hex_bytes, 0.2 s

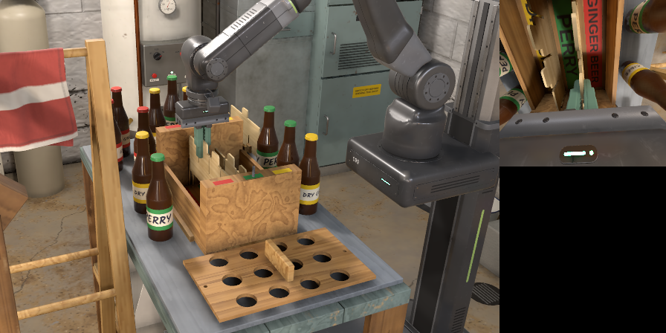R -89 592 1273, 0 100 0, -91 0 -42, 3. Base. Camera 741, 1 44 90, 100 -3 0

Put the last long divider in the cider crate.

8037FE911800800800FED800800800
